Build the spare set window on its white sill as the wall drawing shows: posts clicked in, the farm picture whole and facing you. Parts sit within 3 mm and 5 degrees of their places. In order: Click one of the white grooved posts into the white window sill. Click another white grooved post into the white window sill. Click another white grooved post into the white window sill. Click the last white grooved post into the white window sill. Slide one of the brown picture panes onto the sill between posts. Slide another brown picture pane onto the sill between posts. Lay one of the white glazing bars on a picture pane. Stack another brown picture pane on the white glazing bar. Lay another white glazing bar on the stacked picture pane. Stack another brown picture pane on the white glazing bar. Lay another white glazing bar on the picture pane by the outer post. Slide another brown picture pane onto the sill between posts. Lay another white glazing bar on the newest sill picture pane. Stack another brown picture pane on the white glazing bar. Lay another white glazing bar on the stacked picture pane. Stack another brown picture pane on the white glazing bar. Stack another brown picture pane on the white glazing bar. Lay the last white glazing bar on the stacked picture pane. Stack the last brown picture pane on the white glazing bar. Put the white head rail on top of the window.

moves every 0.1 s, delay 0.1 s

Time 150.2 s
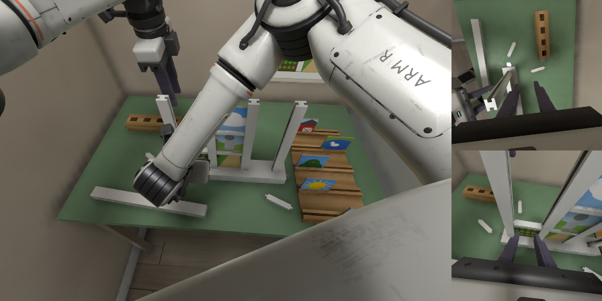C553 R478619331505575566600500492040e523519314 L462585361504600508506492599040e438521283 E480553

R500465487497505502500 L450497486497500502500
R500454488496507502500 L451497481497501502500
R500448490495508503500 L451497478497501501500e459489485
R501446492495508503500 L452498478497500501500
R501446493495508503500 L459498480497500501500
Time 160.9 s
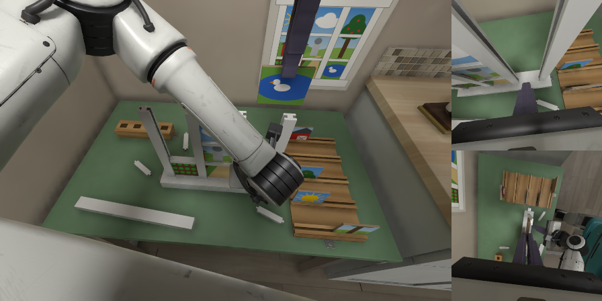C553 R526549328501600500491500400005e580496278 L522621319504586551600500492000e466518313 E513553

R489514496 L503502514506501499500
R497511499 L502499515507500499500
R500506500 L501498514506500499500
L501499511505500500500
L500499506
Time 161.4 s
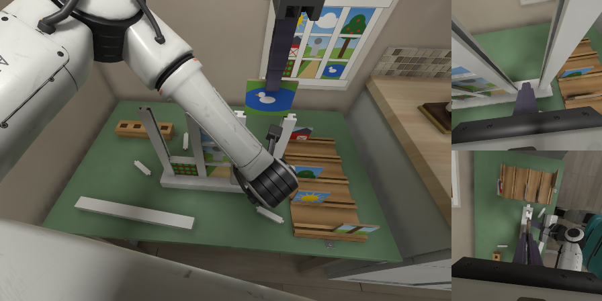C553 R523554327500600500491500400005e580498279 L523621326505580560600500491000e468519313 E513553

hold
L500500500
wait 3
R500500501
R500502501
R500504500
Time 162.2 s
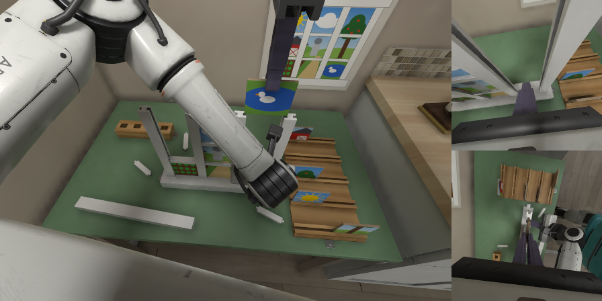C553 R523554327500600500491500400005e580498279 L523621326505580560600500491000e468519313 E513553

R500506500
R500505500
R500503500
hold
hold
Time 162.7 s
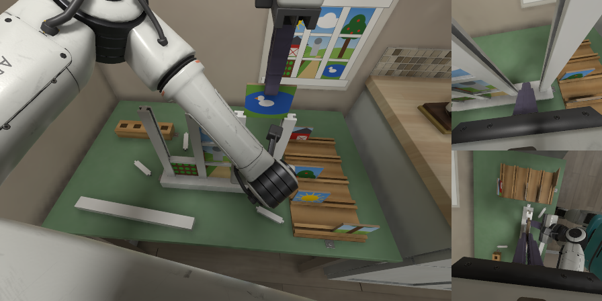C553 R523556327500600500491500400005e580499280 L523621326505580560600500491000e468519313 E513553

hold
R500507500
R500516500
R500530500
R500542500e508515504
R501550500500500501500e508518505
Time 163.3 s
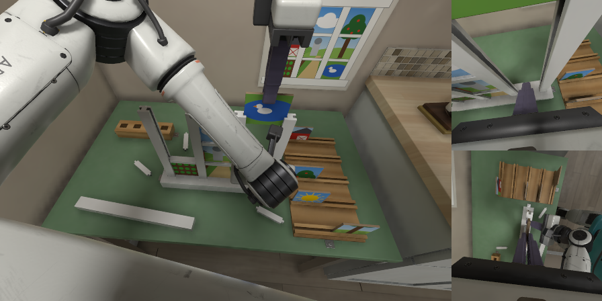C553 R523566327500600500491500400005e582504281 L523621326505580560600500491000e468519313 E513553

R500552500
R500552500
R500549500
R500540500
R500530500500500500514
